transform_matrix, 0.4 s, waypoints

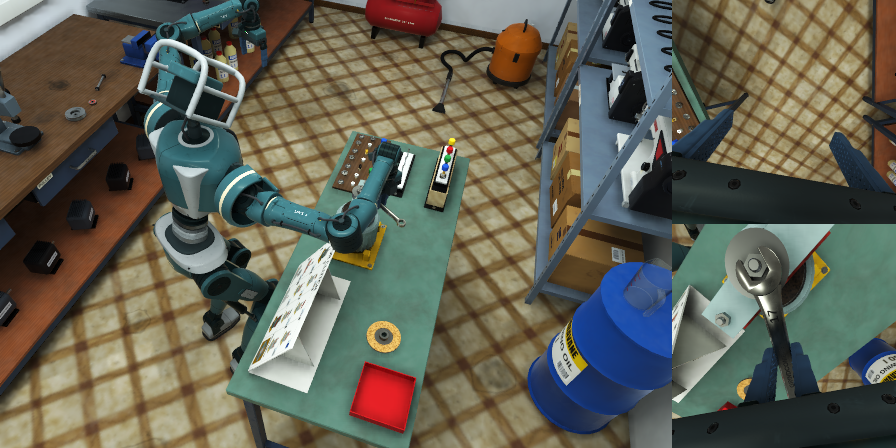R 420 -400 1042, 0 1 -100, 100 -5 0, 17. L 490 382 1170, -1 0 -100, -8 100 0, 110. Base. Camera -414 -1063 2150, 45 47 -76, 75 -66 4
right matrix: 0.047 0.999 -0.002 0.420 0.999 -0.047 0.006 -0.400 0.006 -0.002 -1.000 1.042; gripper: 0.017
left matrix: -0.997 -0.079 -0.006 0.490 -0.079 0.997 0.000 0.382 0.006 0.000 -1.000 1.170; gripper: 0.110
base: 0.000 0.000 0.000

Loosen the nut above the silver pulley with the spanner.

right matrix: 0.073 0.997 0.003 0.418 0.997 -0.073 0.005 -0.400 0.005 0.003 -1.000 1.043; gripper: 0.000
left matrix: -0.997 -0.079 -0.007 0.490 -0.079 0.997 -0.001 0.382 0.007 0.000 -1.000 1.170
